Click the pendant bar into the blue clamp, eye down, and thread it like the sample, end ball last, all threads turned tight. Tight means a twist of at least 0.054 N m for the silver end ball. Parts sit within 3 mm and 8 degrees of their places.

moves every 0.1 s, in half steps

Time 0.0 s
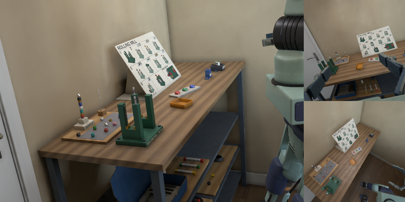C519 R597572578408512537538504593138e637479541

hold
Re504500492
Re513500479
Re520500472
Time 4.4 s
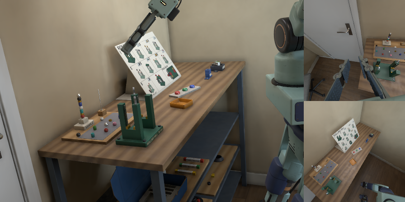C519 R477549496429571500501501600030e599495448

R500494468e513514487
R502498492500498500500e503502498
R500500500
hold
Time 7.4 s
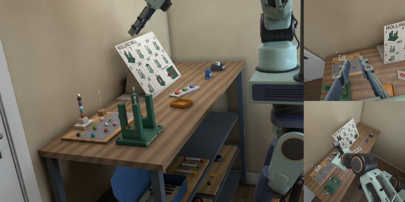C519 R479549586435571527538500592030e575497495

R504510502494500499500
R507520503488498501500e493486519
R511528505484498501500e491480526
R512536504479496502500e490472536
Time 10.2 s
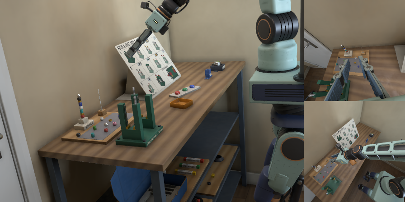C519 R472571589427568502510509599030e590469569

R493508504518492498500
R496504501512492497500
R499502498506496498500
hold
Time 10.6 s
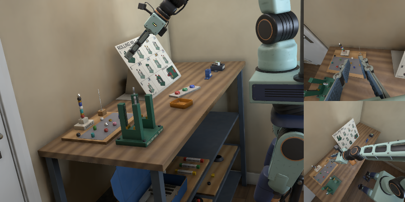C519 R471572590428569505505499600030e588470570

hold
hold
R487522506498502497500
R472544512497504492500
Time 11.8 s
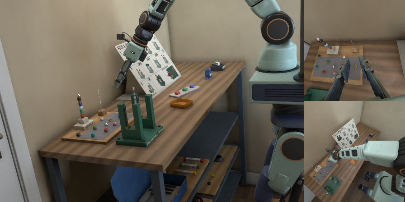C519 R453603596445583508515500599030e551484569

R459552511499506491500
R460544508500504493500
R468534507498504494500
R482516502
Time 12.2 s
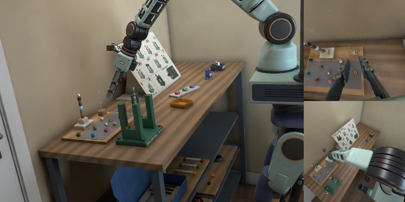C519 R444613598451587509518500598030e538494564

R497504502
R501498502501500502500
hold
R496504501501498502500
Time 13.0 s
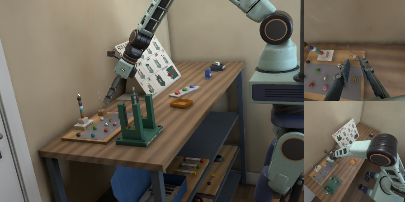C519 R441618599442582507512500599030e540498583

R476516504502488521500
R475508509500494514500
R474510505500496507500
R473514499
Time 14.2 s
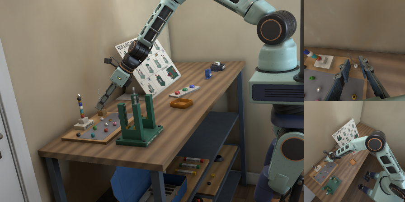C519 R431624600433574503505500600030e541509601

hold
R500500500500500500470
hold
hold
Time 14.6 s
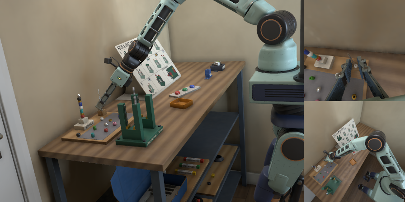C519 R431624600433574503505500600020e541509601

hold
hold
hold
hold
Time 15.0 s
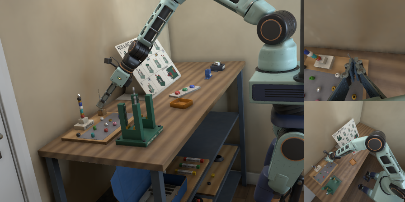C519 R431624600433574503505500600001e541509601

hold
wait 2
R500482500
R500466500
R500462500
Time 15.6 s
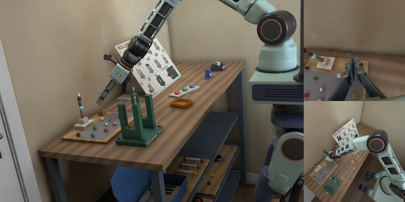C519 R431620601433574503505500600001e541506599

R499468498
R500480500
hold
hold
hold
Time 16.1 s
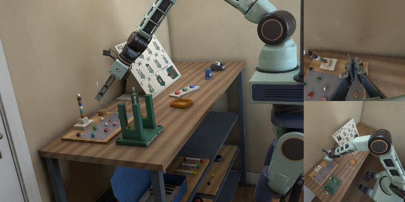C519 R431616600433574503505500600001e542503595

R522496519
R547492538
R567486554
R578486563
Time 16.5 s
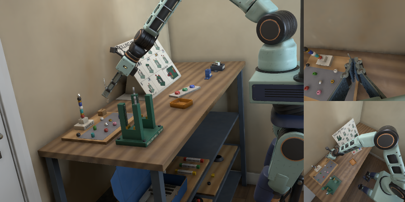C519 R440614608433574504505499600001e551500603

R583486562
R584486564
R585488566
R583488567
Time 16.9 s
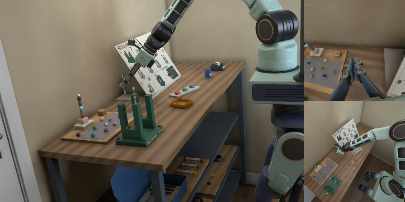C519 R456611620433574503505500600001e569497615

R584488569
R585490566
R584490564
R585492566
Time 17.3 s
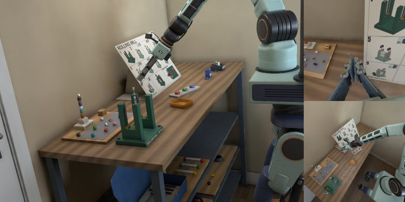C519 R477608636433574503505500600001e587496620

R583492567
R582494565e565498507
R585494566e564502505
R585496566e560504503
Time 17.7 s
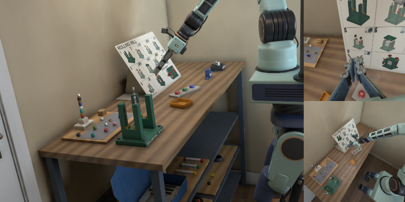C519 R496606651433574503504500600001e603495621

R583498567501500497500e554506502
R584500569e552508502
R585502566e547510502
R585502566e544514504
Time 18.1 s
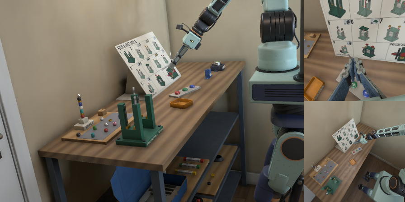C519 R515606665433574503504500600001e614497622

R582504565500498500500e541518507
R583508567
R583510567
R583510567
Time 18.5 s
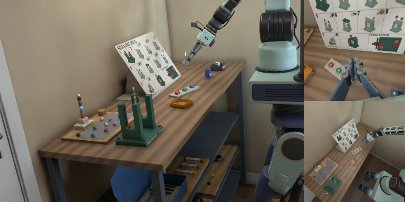C519 R531607678433574502503500600001e623502623

R582512565
R584514564
R580514562
R577516561e528540517
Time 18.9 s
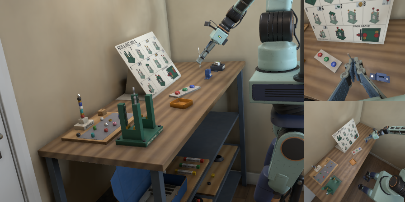C519 R551610694433574502503500600001e629508627

R562518550
R545516535
R521510517
hold
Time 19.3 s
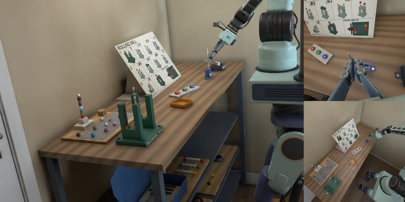C519 R561613702433574502503500600001e632515630

hold
hold
hold
R499504517
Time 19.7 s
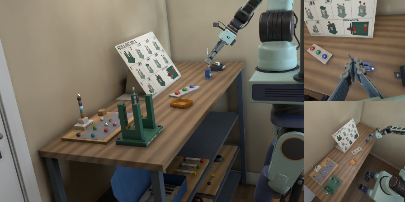C519 R561613702433574502504500600001e632515629

R499508534500502500500
R497510538
R498510533
R499510520
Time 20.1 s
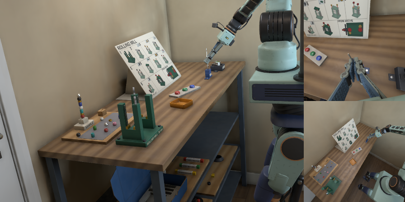C519 R561615710433574502504500600001e629520634

R500512507
R501512502
R500512500500502500500
R500514500
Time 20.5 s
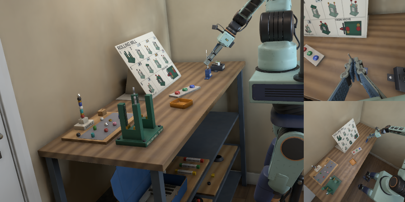C519 R561618711433574503505500600001e629522635

R500516500
R500518500
R500518500
R500512500
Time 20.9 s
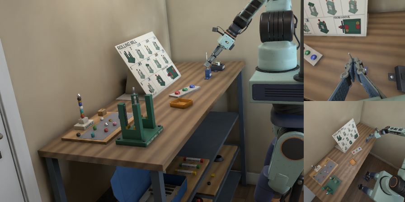C519 R561621711433574504505500600001e629524635

R500512500
hold
hold
R500522500
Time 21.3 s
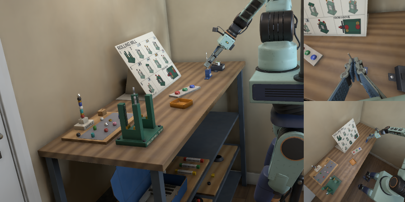C519 R561621711433574504505500600001e629524635

R500530500
R500540500
R500548500
hold
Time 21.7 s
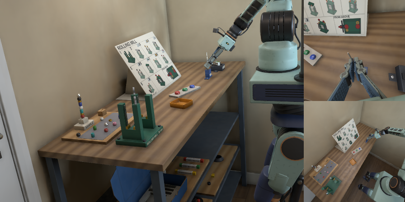C519 R561622711432573504505500600002e629526636

R500536500
hold
hold
R498526501
R498516501
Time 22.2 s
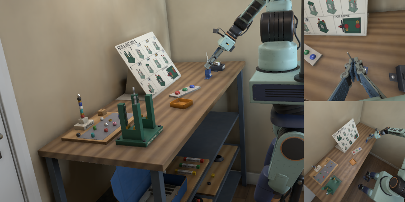C519 R561622711432573504505500600001e629526636

R500504500
R500496500
R500494500
hold
hold
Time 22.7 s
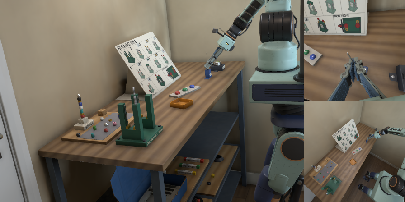C519 R561622711433574503505500600001e629525636

R500494500502500499519
hold
hold
hold
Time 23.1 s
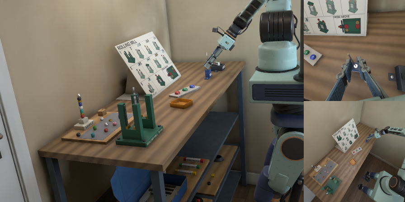C519 R561621711433574504505500600025e629524635

hold
hold
R512494499
R535480498e522494490
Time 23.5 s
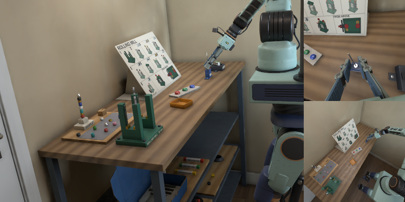C519 R562621711433574504505500600025e629524635

R549468491500498500500
R550462481
R515468461500494500500
R469480436500490500500
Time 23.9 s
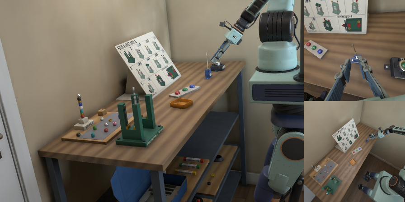C519 R570614706433574503503499600025e635518630

R438488421499488498500
R430490417499488498500e487458480
R429488415499488498500e487462480
R432490416499488498500
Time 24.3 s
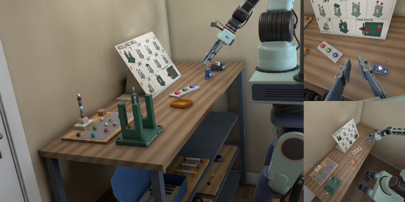C519 R556611688434575497495499600025e632508625

R430488417500488500500
R427488416500486500500
R430490417499486498500
R430490417499488498500e475476488
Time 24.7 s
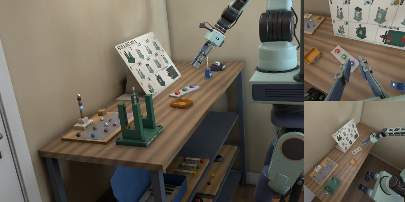C519 R540609670435576491485499599025e626500621

R430492417500488500500
R430492414500488500500
R429494415500488500500
R430496417500488500500
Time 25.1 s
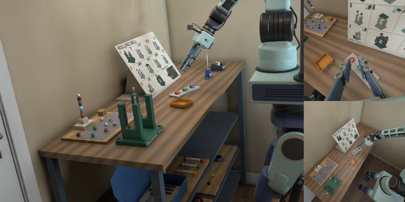C519 R525607651437576486476499597025e620495618

R430498417497486499500
R429498415499486498500e458494502
R430500417500488500500
R430502414500488500500
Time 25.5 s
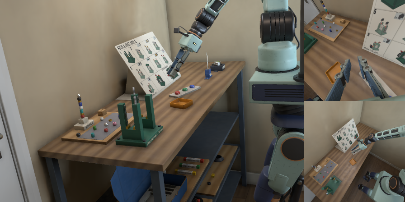C519 R511606635439577480468499595025e610493618

R429504415500488500500
R430506417500488500500
R430508414500488500500
R430508417500488500500
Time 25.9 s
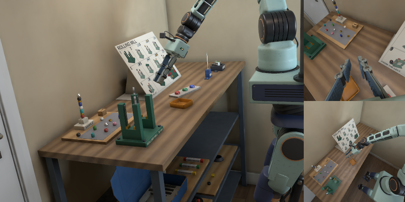C519 R494608614442577474458499591025e596493618

R430508417500488500500
R431510419500490500500
R430512417500490500500
R430514417500492500500
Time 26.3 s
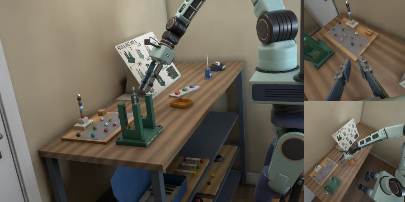C519 R478610595445577469451500587025e580494616

R430516417500492500500
R431516419500492500500
R433516418500492500500e423518472
R431518419502490499500e423522467
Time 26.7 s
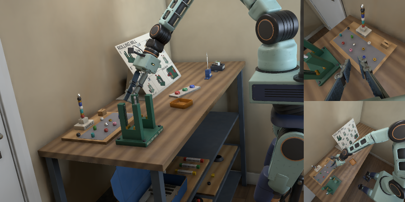C519 R463614577447578466445500584025e562498611

R431522419502488499500e419526462
R433524422500488500500e424530459
R441526434500488500500e433534465
R455528451501486502500e447536475
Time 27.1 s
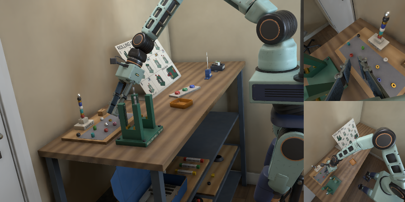C519 R450619562451578461438501579025e545505602

R474522472501490502500e468526488
R489510488500496500500e486514497
hold
hold
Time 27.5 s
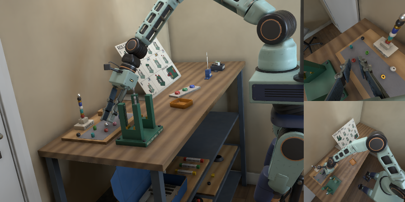C519 R445623556454579459434500575025e541508600

hold
R492508488
R484518477
R486524478
